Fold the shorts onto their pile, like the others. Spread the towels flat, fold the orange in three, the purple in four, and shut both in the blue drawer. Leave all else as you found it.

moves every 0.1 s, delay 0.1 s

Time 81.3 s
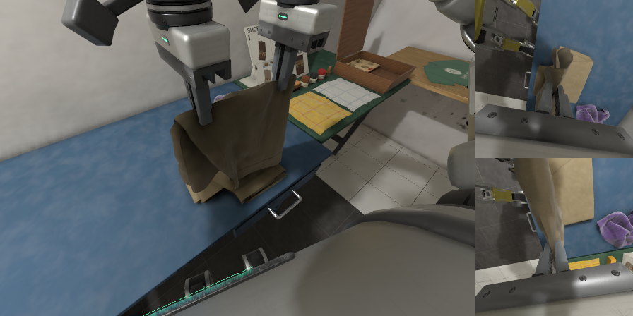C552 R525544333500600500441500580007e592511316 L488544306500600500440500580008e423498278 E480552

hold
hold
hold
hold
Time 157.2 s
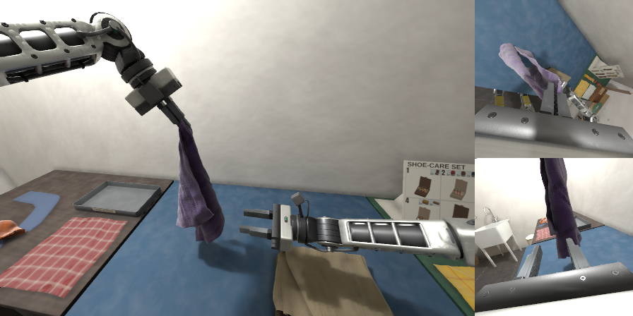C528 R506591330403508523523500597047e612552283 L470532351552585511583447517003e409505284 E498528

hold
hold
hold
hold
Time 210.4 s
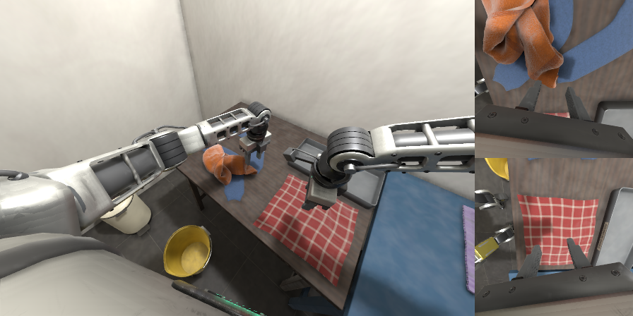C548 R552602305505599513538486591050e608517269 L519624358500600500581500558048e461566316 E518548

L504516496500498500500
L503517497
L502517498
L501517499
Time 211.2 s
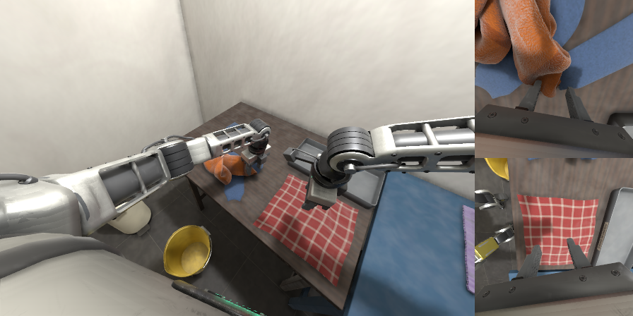C548 R552601305505599513538486591050e608517269 L521638356500600500580500560048e465570312 E518548

L500507500
L501503500
hold
L500500500
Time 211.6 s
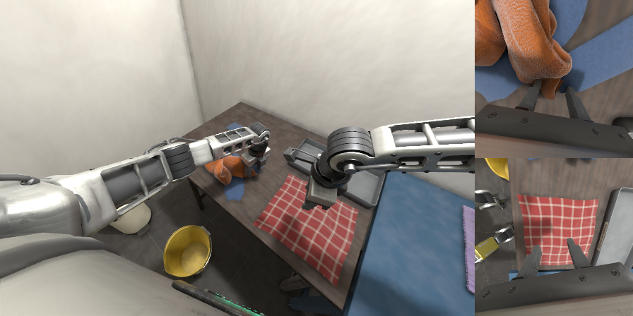C548 R552602305505599513538486591050e608517269 L521641356500600500580500560048e466571312 E518548

hold
hold
L500500500500500500482
hold
hold
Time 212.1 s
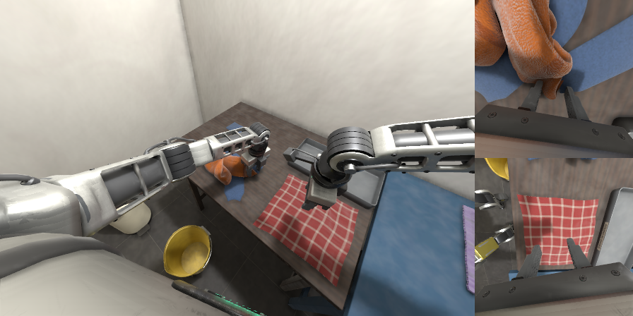C548 R552602305505599513538486591050e608517269 L521641356500600500580500560030e466571312 E518548

hold
L500500500500500500490
L500500500500500500490
L500500500500500500490
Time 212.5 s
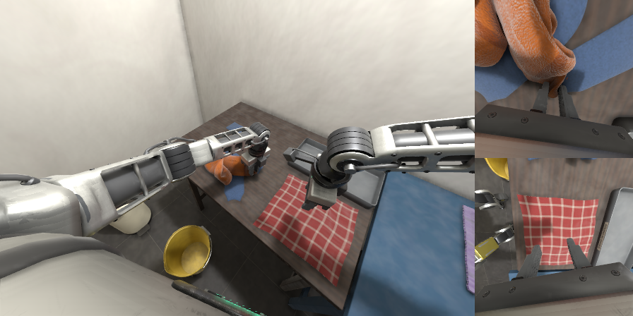C548 R552602305505599513538486591050e608517269 L521641356500600500580500560020e466571312 E518548

L500500500500500500490
L500500500500500500495
L500500500500500500495
hold
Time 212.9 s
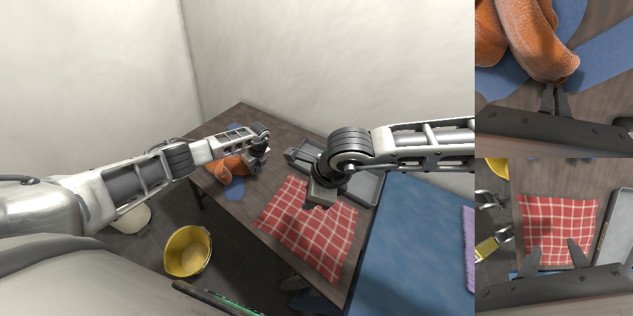C548 R552601305505599513538486591050e608517269 L521641356500600500580500560006e466571312 E518548

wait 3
L500497501
L499493501
L498488501
L498484501
L497480502
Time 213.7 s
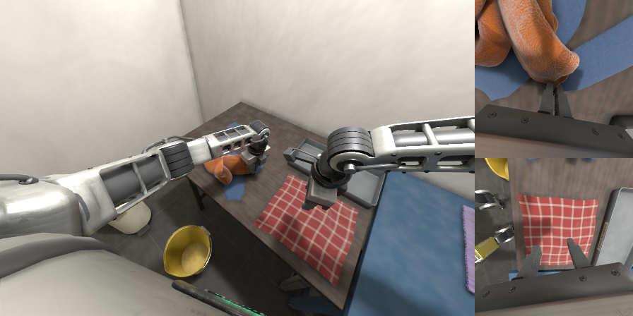C548 R552602305505599513538486591050e608517269 L520637357500600500580500560006e464570313 E518548

L496478502
L495478502
L494479503
L494480503
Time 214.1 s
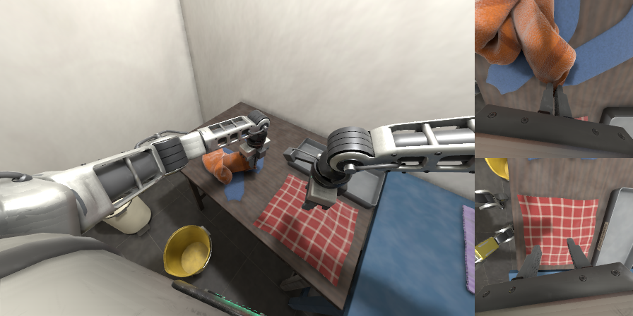C548 R552602305505599513538486591050e608517269 L518628358500600500580500560006e460567315 E518548

L493480503
L493480504
L492480504
L491481504
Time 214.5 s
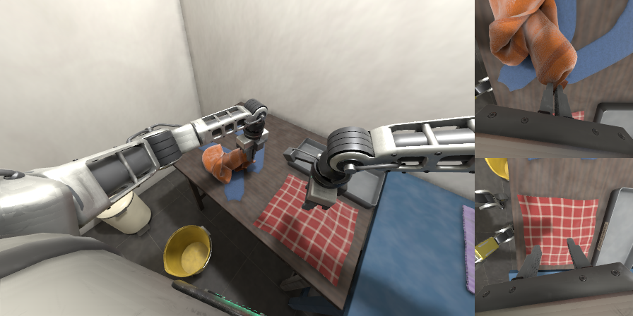C548 R552601305505599513538486591050e608517269 L515619359500600500580500560006e456564317 E518548

L490481505
L489481505
L488481505
L487482505
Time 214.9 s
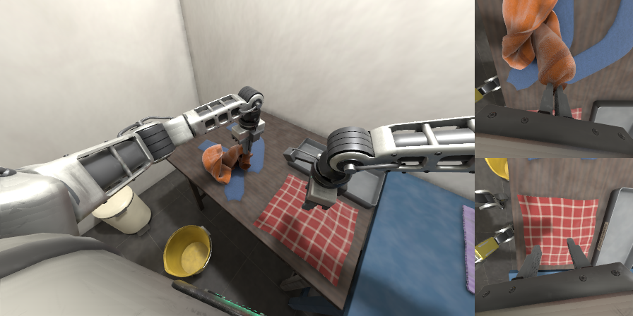C548 R552602305505599513538486591050e608517269 L511611361500600500580500560006e452561319 E518548

L487482506
L486482506
L485482506
L484483507e491496501
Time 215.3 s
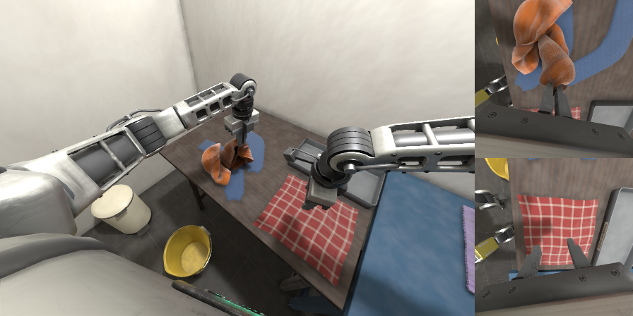C548 R552602305505599513538486591050e608517269 L505603364500600500580500560006e447558320 E518548

L484483507
L485486506
L487487506
L489491505
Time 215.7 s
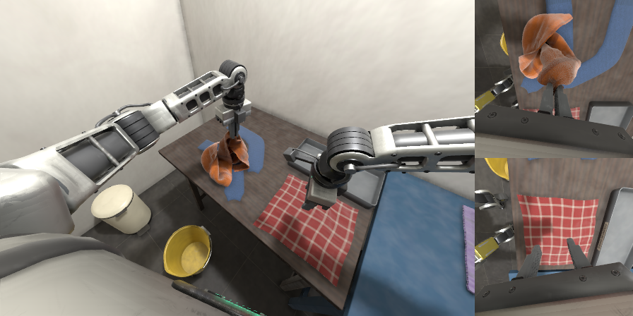C548 R552602305505599513538486591050e608517269 L498596366500600500580500560006e444556321 E518548

L493494503
L496497501
hold
hold
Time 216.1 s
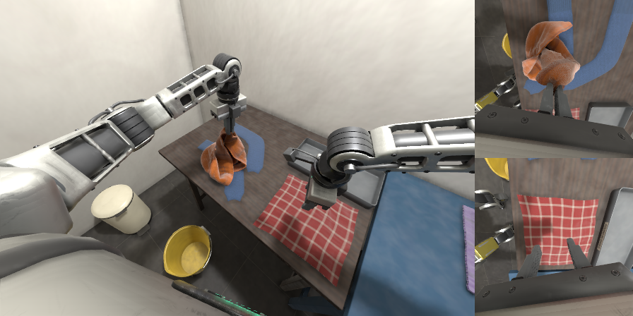C548 R552602305505599513538486591050e608517269 L495594367500600500580500560006e443555321 E518548

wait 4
L500496501501500499500
L499491501502500499500
L497484502504500498500e490492501
L496479502506500498500e486487502
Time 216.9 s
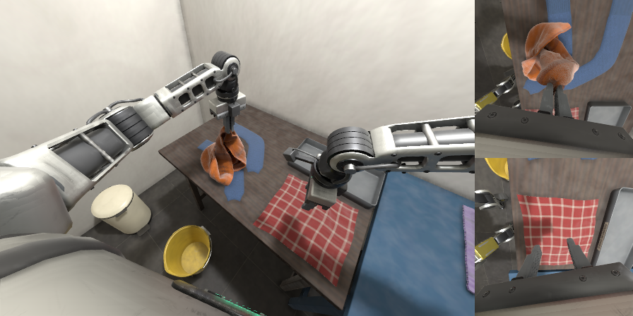C548 R552602305505599513538486591050e608517269 L495591368501600502580498560006e441553321 E518548

L495475502507500497500e485487502
L495473502507500497500
L495471503507500497500
L496470503507500497500
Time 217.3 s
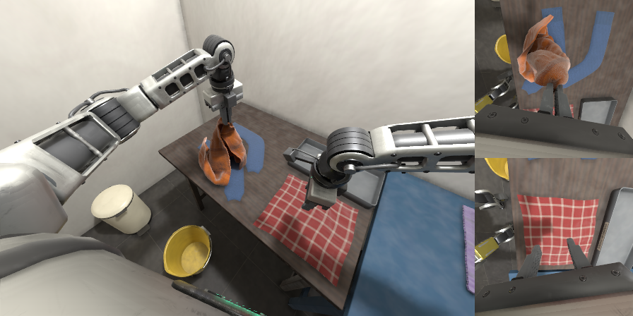C548 R552602305505599513538486591050e608517269 L493580369505599513580489559006e435548321 E518548

L497470502507500496500e487485500
L497471502507500496500e486483500
L497471501507500497500
L498471501507500497500
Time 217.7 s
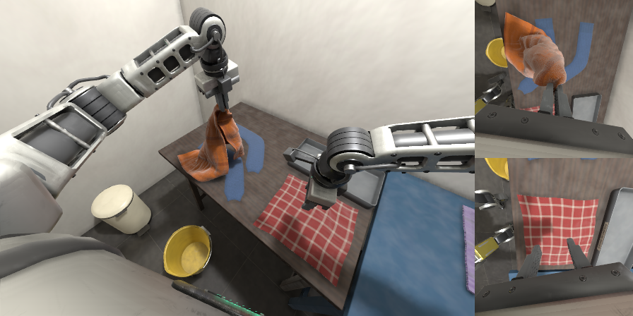C548 R552601305505599513538486591050e608517269 L492568370510597523579478557006e430542322 E518548

L498470501507500497500
L499470500507500497500
L500470500507500497500
L500470501506500497500e492480499
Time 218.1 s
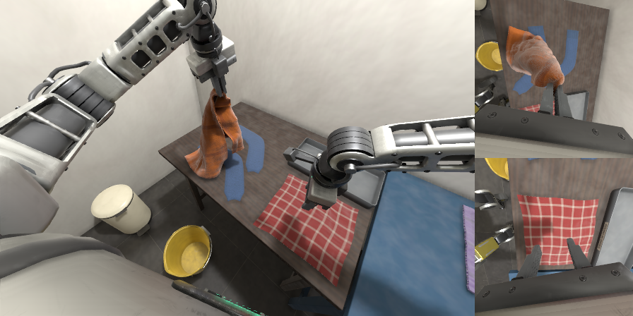C548 R552601305505599513538486591050e608517269 L491555370514593533578469554006e428538322 E518548

L499470500506500497500
L499470500506500497500
L500471500506500497490
L501470500506500497500
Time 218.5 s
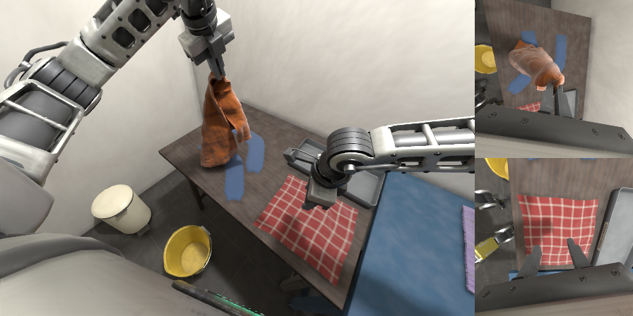C548 R552602305505599513538486591050e608517270 L491544370517590540577462552005e426532321 E518548

L501469500507500497500
L500469500507500497500e499483499
L500470499506500497500e495480497
L501470499506500497500
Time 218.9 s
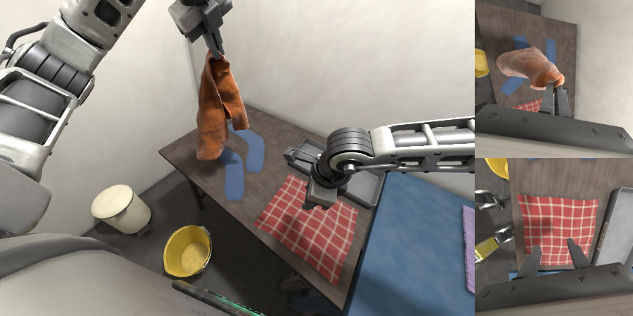C548 R552601305505599513538486591050e608517269 L491528370521584549575454547005e425524321 E518548

L502470499506500497500
L502471499505500498500
L501473499505500498500
L501476499504500498500
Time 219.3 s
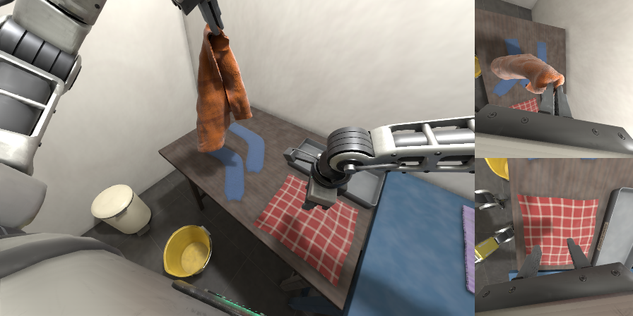C548 R552602305505599513538486591050e608517269 L491516369524580555573448544005e426518321 E518548

L502482499503500498500
L502488500502500498500
L501494500
L500497500501500500500
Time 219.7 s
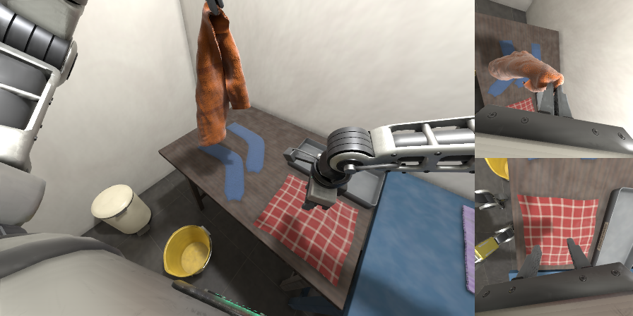C548 R552602305505599513538486591050e608517269 L492509369526577558572444542005e428516320 E518548

hold
hold
hold
hold
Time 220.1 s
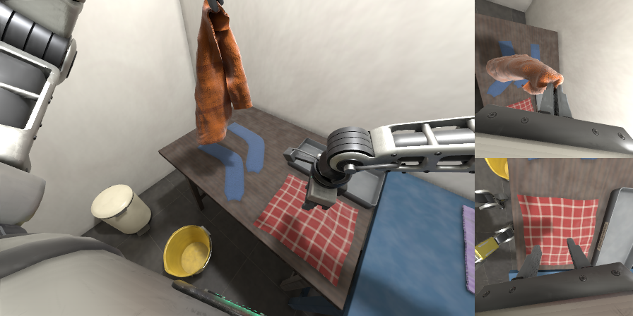C548 R552602305505599513538486591050e608517269 L492509369525577559572444541005e428516320 E518548

hold
hold
E498494
E492474
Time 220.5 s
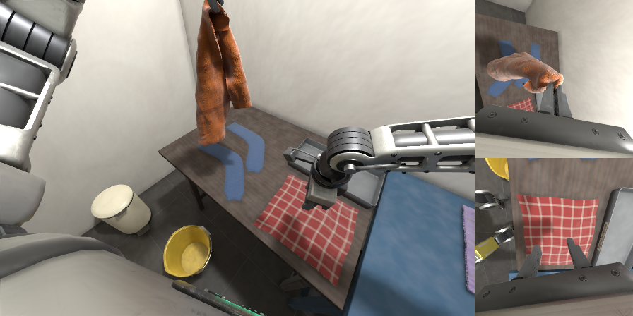C548 R552602305505599513538486591050e608517269 L492509369525577559572444541005e428516320 E518548

E484447
E478427
E478428
E485450
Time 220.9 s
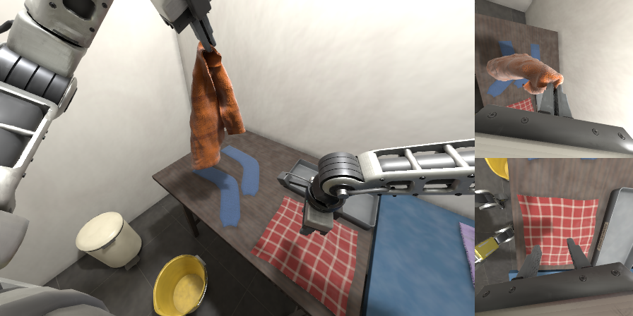C535 R547606306504599513532486594050e606521274 L483513366521577560569444546005e422520313 E514536

hold
hold
hold
L500500500
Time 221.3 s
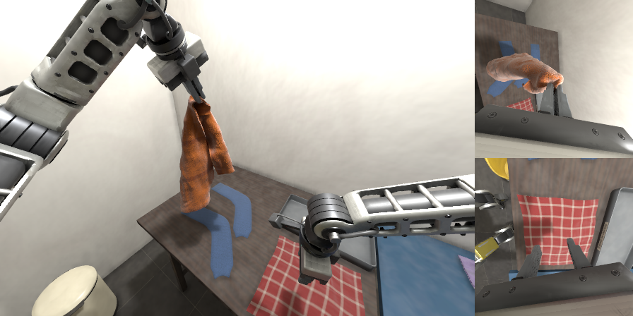C528 R544608306504599513529486595050e604524277 L478516364519577561567444549005e419523309 E512528

hold
hold
hold
hold
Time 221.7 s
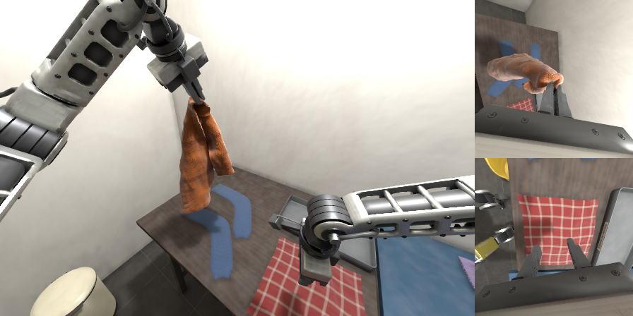C528 R544608306504599513528486595050e604524277 L478516364519577561567444549005e419523309 E512528

hold
hold
hold
hold
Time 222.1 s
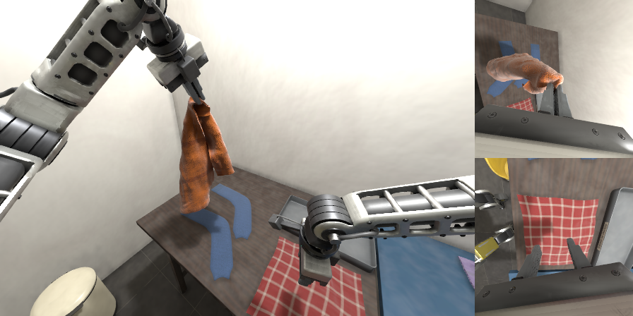C528 R544608306504599513528486595050e604524277 L478516364519577561567444549005e419523309 E512528

hold
hold
hold
hold
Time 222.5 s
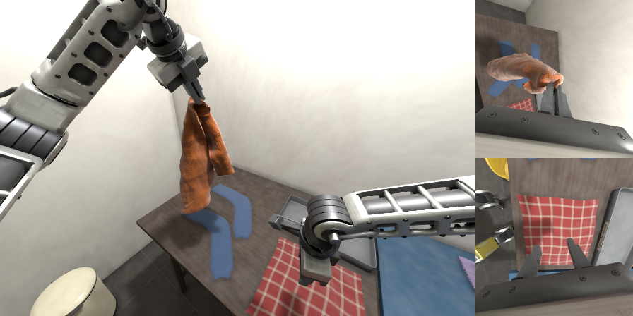C528 R544608306504599513528486595050e604524277 L478516364519577561567444549005e419523309 E512528

hold
hold
hold
hold
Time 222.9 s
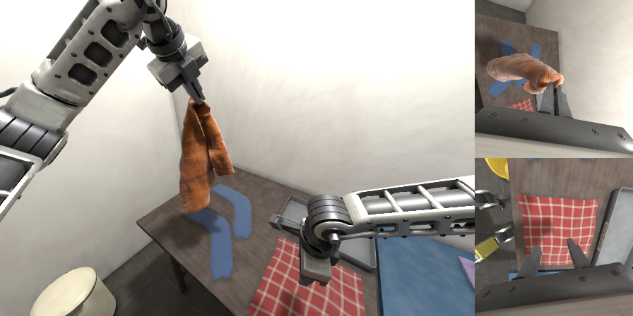C528 R544608306504599513528486595050e604524277 L478516364519577561567444549005e419523309 E512528

R498499502502501501500 L500500500500499499500
R496498504503502503500 L501500500500498498500
R494497506505502506500 L501499500499497497500
R493496508508503507500 L502499499499495496500e498495498
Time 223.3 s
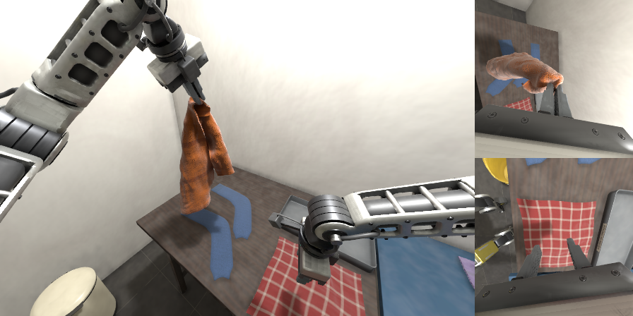C528 R542608308500598518531484594050e605525276 L478516364519577561565443551005e419523309 E512528

R491494510509504509500 L502499499499494495500
R489493511510504510500 L501499499499493495500
R489493511511504511500 L502500499498493495500
R489493512510504511500 L503500499498493495500
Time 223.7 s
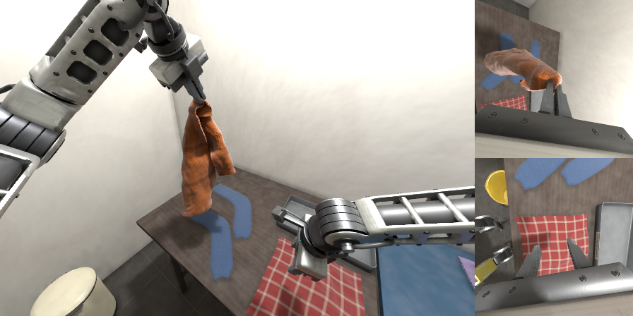C528 R538605313487594532540475588050e609527274 L479516364519577561555440558005e419522309 E512528

R489493512510504511500 L502499499498493495500
R489493511510505512500 L502499499499493495500e500496499
R489492511510504512500 L502499499499493495500
R490492511510504512497 L502499498498493495500e499494498
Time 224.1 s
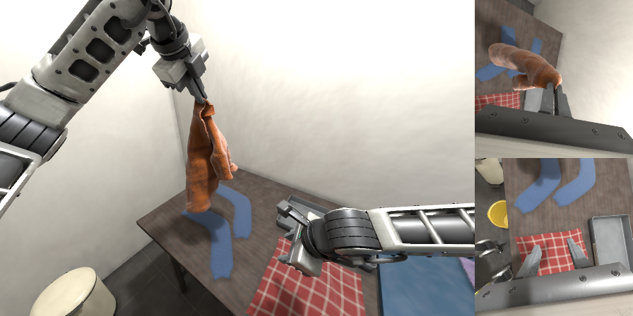C528 R533602318474585547550470581050e612532271 L480515363518577561545438565005e419520309 E512528

R489492511509504512500 L502500499498493494500
R489492511509503512500 L502500499498493494500
R490492511509503512500 L502500499498493495500
R490492511509503512500e503517495 L502499499498492495500
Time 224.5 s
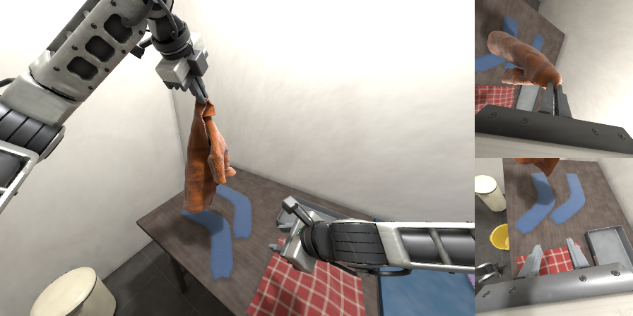C528 R529598322463572559560470574047e615539268 L480515363518578561533437571005e420520309 E512528

R490491511509503513500e502517495 L502499499499492495500
R490491511509503513500e503522493 L502499499499493495500
R489491511509502513500e502533490 L502500499499493495500
R488492510509502513500e500549484 L502500499498493495500e500496499
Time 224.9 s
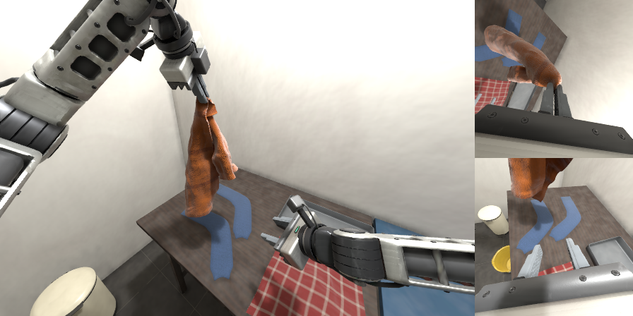C528 R524594327453555569568473568047e616549265 L481515362517577561520437575005e421519309 E512528

R490492508507502512500e495562477 L502500499498494496500
R492492507506501510500e489566472 L501499499499494496500
R493493508507501510500e482565469 L502500499499494496500
R492493509508502511500e473562468 L502499499499494495500
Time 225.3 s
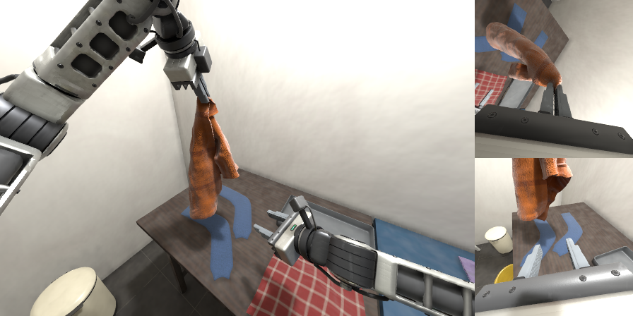C528 R520591331447540575573478564047e612576254 L482515362516578561509437577005e421518309 E512528

R492492510508502513500e468555470 L502499499499493495500
R492491510508501514500e468544474 L502500499498493495500
R492491510508501514500e470533479 L502500499498493495500
R491491510508501514500e472525485 L502499499499493495500
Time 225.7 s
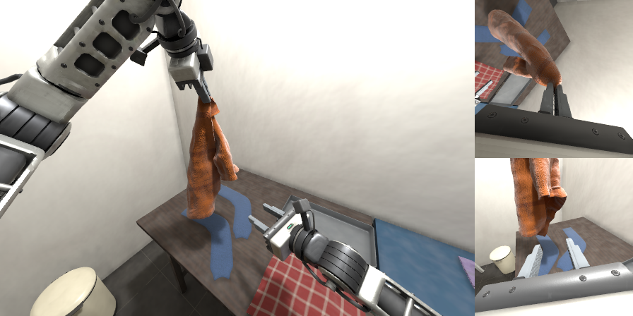C528 R517588334443523579577484561047e602592245 L483515362516578561499439579005e422518309 E512528

R491491509508501513497e475520489 L502499499499493495500
R491490508508500513500e476517492 L502500499498493495500
R491490508508500513500e477513494 L502499499498493495500
R492491508507500512500e480510497 L502499499499493495500
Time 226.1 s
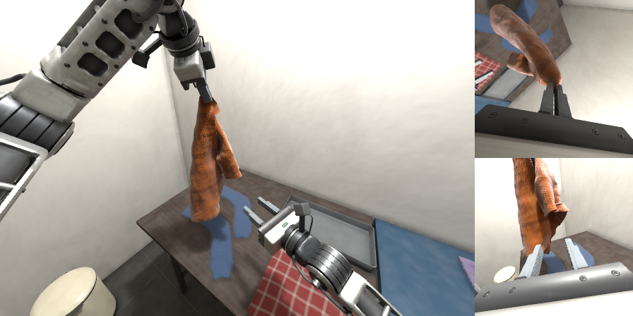C528 R513584338441502580580493559044e591601240 L484515361515578560486441580005e423518310 E512528

R493493506506499510500e485507499 L501499499499494496500
R496495505504499508500 L501500500499496497500
R498496503503500505500 L501500500500497498500
R498498501
